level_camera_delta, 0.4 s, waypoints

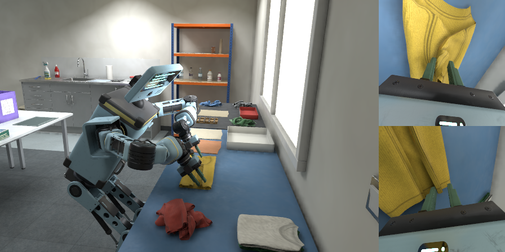R 66 625 1235, 60 79 -11, 78 -61 -13, 28. L 60 621 1546, 51 86 -7, 85 -51 -13, 30. Base. Camera 662, 0 27 96, 100 -2 0

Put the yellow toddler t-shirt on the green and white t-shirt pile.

R472485505504500521503 L470488505503500520500 B500500500
